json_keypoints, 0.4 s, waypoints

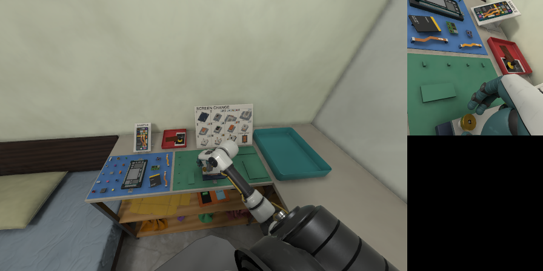R 441 -288 83, 0 1 -100, 94 35 0, 32, tips 14 23 124, 23 70 125, 6 71 125, -10 41 64, -22 40 58. Base. Head -32 40. Camera 71 -49 695, 64 -40 -65, -52 -85 1
{"arm": {"points": [440.9, -289.2, 203.4, 416.6, -297.2, 83.3, 465.2, -279.1, 83.5], "thumb": [14.4, 23.4, 124.4], "index": [23.4, 69.8, 125.3], "middle": [5.7, 70.7, 125.4], "ring": [-10.0, 41.5, 63.8], "little": [-21.9, 39.6, 57.8]}, "base": [0.0, 0.0, 0.000], "head": [-0.551, 0.698]}

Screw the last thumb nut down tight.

{"arm": {"points": [408.5, -288.9, 254.3, 383.4, -284.8, 134.3, 434.2, -293.6, 134.4], "thumb": [14.0, 22.7, 124.3], "index": [24.0, 70.4, 125.5], "middle": [5.8, 70.6, 125.4], "ring": [-10.0, 40.8, 64.9], "little": [-20.8, 39.4, 59.7]}, "base": [-0.1, 0.1, 0.000], "head": [-0.548, 0.698]}
